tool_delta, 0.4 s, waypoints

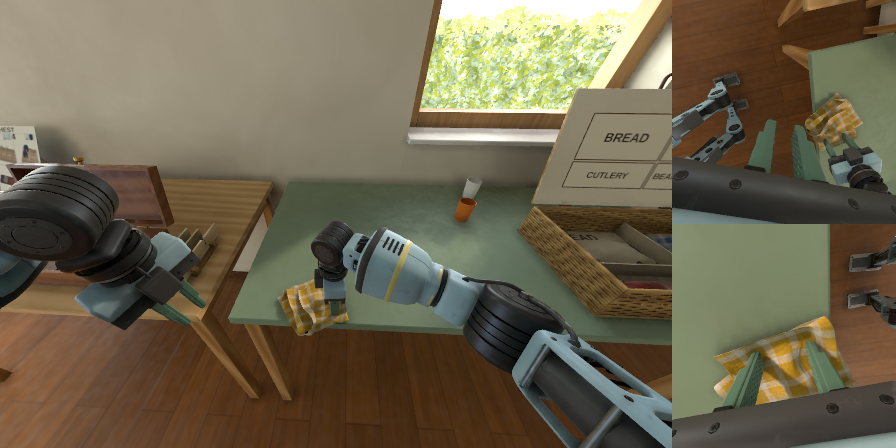R -5 526 331, 0 100 0, 5 0 -100, 50. L -234 332 193, 15 98 9, 45 -15 88, 20. Base. Head 3 39. Camera 540, 0 63 78, 100 0 0

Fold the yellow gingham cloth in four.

R492496503500500486500 L501500500 B500500500
